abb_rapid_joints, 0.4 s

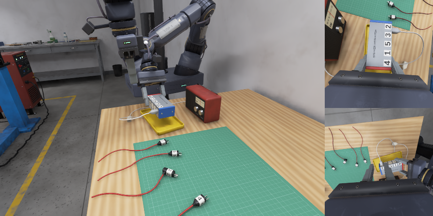R joints -4 37 -17 59 -6 86 -91, 560 -311 201, -5 7 -100, -99 14 6, 30. L joints -36 67 30 80 -80 62 -78, 461 -214 62, 51 -4 -86, 2 -100 6, 60. Torso joints 508. Camera 1071 -410 344, -85 31 -44, 36 93 -4
T_ROB_R: MoveAbsJ [-4.2,36.9,-17.3,58.8,-5.8,85.6,-90.8], vmax, fine, tool0;
T_ROB_R: g_MoveTo 29.8;
T_ROB_L: MoveAbsJ [-35.9,67.3,30.1,80.3,-80.1,62.1,-78.0], vmax, fine, tool0;
T_ROB_L: g_MoveTo 60.4;
Set_torso [507.6];

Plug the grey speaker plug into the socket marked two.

T_ROB_R: MoveAbsJ [-4.3,36.3,-17.7,58.3,-6.1,85.4,-89.8], vmax, fine, tool0;
T_ROB_L: MoveAbsJ [-38.4,69.2,27.9,79.1,-81.4,64.5,-76.7], vmax, fine, tool0;
T_ROB_L: g_MoveTo 50.5;
